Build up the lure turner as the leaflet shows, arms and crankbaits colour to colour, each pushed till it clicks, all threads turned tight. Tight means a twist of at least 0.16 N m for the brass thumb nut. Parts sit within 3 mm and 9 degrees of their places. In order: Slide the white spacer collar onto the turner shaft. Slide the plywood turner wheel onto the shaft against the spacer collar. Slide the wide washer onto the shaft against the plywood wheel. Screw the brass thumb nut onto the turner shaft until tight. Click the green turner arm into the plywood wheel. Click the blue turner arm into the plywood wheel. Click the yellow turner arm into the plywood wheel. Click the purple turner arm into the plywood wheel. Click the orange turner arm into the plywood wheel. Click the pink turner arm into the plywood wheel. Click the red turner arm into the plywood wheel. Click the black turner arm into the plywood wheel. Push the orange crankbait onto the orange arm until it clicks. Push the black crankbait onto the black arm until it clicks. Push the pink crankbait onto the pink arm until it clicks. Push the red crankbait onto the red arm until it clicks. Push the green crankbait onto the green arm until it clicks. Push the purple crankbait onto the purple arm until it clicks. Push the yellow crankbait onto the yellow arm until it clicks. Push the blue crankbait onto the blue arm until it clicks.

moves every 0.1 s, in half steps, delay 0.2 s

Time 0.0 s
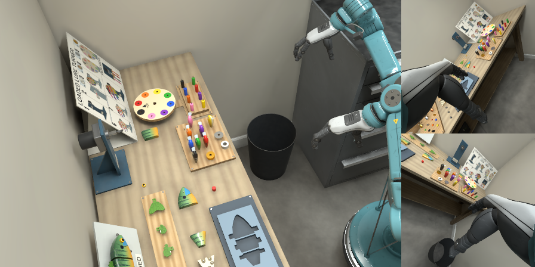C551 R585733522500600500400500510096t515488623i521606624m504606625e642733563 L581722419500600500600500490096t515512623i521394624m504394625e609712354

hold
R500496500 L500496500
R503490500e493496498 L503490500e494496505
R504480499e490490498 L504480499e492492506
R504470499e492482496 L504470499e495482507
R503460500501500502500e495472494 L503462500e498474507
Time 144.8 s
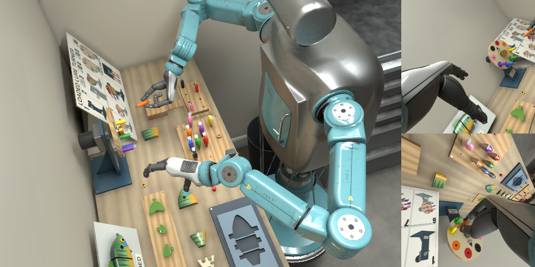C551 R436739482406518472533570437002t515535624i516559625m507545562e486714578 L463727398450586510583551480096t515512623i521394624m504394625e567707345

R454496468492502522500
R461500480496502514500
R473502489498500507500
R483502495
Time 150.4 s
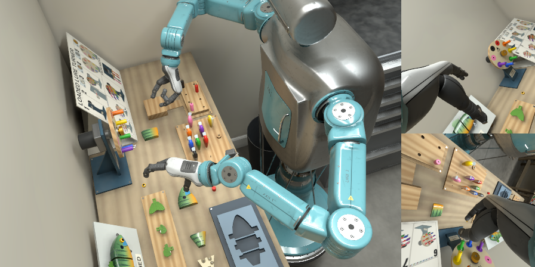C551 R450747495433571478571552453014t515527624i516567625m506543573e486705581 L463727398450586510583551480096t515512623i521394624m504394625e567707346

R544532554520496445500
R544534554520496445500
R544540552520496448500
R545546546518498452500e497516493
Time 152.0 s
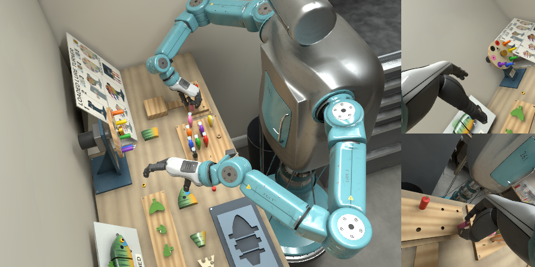C551 R473781517500600500593500464014t515527624i516567625m506544574e487717578 L463727398450586510583551480096t515512623i521394624m504394625e567706346

R500500500
Rt500504500i500496500
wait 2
Rt500503500i500496500
Rt500503500i500496500
Ri500496500
Rt499503500i500496500
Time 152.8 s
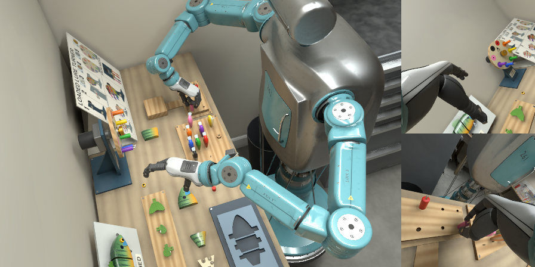C551 R473781517500600500593500464007t516531624i516562625m506544574e487717578 L463727398450586510583551480096t515512623i521394624m504394625e567706346

Rt499503500i500496500
Rt500501500i500498500
Rt501506498i501494497m500500499
Rt502511496i502489495m500500497
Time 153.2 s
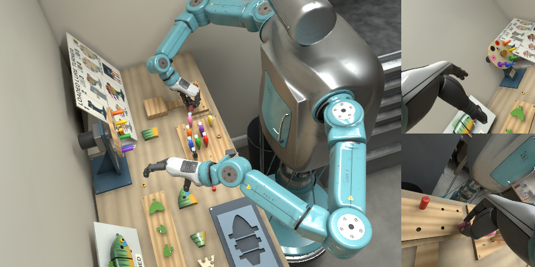C551 R473781517500600500593500464003t515533624i516559626m506544574e487717578 L463727398450586510583551480096t515512623i521394624m504394625e567706346

Rt502513495i502487495
R500492500i502488496m500500497
R500476500m500500497
R497456500498500507500m500500497
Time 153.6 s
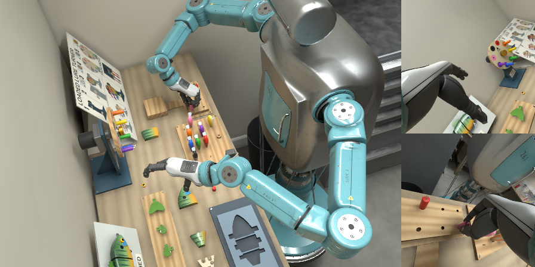C551 R473781517500600500593500464001t515534623i516558625m506544571e487716578 L463727398450586510583551480096t515512623i521394624m504394625e567706346

R493444498494502518500t501512497m500500497
R489436493490502532500
R484432487486504543500m500500497
R479434468484504547500e516466526
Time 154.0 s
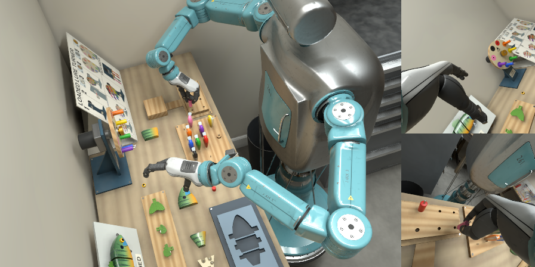C551 R472771516491600497593507463002t515534624i516558625m506544568e489712583 L463727398450586510583551480096t515512623i521394624m504394625e567706346

R472442443482504551500e502472509
R467450418480504552500t502512496m500500497
R465458402480502552500
R463464394479502553500
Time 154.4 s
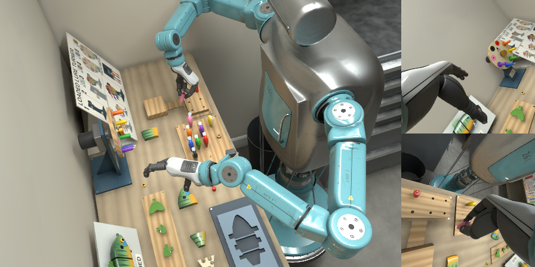C551 R465758507457589487584534458002t515534624i516558625m507544565e490706585 L463727398450586510583551480096t515512623i521394624m504394625e567707345

R462468389479502553500
R461470388479504553500
R459470386479502553500
R459472389479502553500
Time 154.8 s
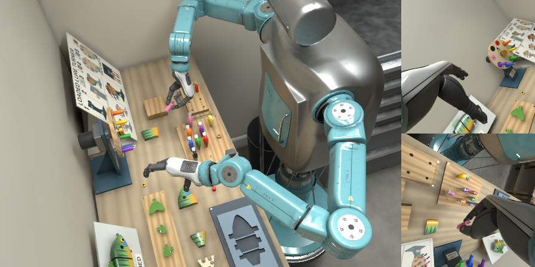C551 R456749485427564477566557450001t516535624i516558625m507544563e481708573 L463727398450586510583551480096t515512623i521394624m504394625e567707345

R460474393480502552500
R460476403482502548500
R459482415483500542500
R456486427485500535500
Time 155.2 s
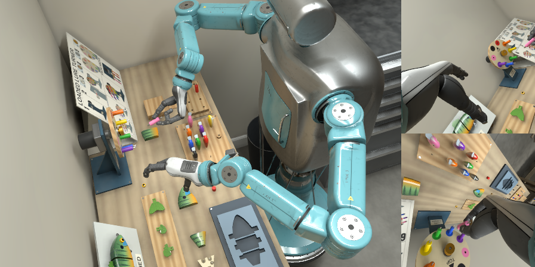C551 R447741462409530471541569440001t516535624i516558625m507544563e475713556 L463727398450586510583551480096t515512623i521394624m504394625e567707345

R453492442490502529500
R457496460494502521500
R463502476497500513500
R471504490498500507500
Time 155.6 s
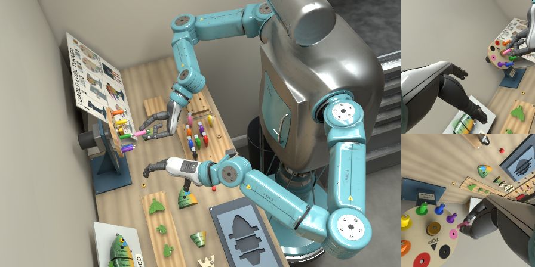C551 R438737447405504470524571433001t516535624i516558625m507544563e473718546 L463727398450586510583551480096t515512623i521394624m504394625e567707345

R483502495
R494502499
hold
R498502501
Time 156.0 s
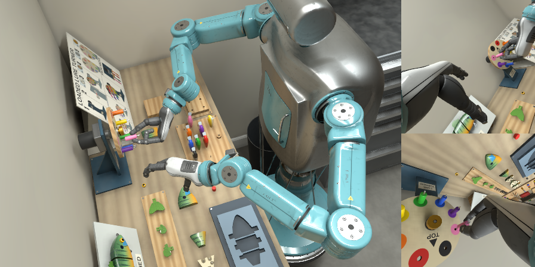C551 R433737445405500470521570432001t516535624i516558625m507544563e473719545 L463727398450586510583551480096t515512623i521394624m504394625e567707345

hold
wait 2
R496500498
R492500496500498503500
R489500496
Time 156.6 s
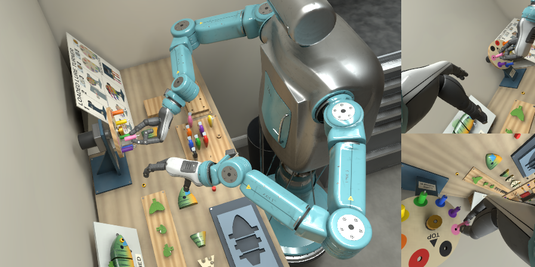C551 R433737445405500470521571432001t516535624i516558625m507544563e473719545 L463727398450586510583551480096t515512623i521394624m504394625e567707345

R490500498
R490498498
R490500498
R492500496
